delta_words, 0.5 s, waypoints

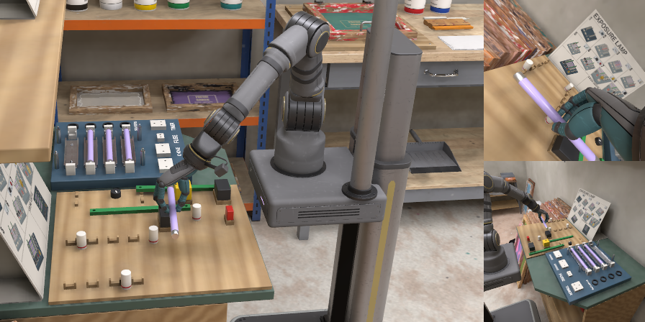R -111 864 1422, 1 100 0, -98 1 -17, 11, tips 13 28 105, 18 52 105, 3 52 105. Base. Camera 969, 2 46 89, 100 -5 0

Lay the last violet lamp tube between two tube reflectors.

R left 177 away 116 tipaway 0 close 11t501513496i500492497m500494498 B500500500
